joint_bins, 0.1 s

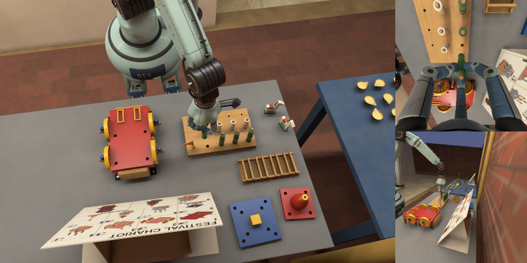R joints -21 20 104 -4 49 54, 430 173 166, 0 0 -100, 86 -50 0, 12, tips 0 -14 146, 13 7 146, -12 7 147. Torso joints 261. Base. Camera 854 90 968, -45 7 -89, 16 99 -1

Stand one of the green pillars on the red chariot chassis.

137 119 136 129 128 119 0 128 128 128 128 128 128 128 128 128 128 128 128 128
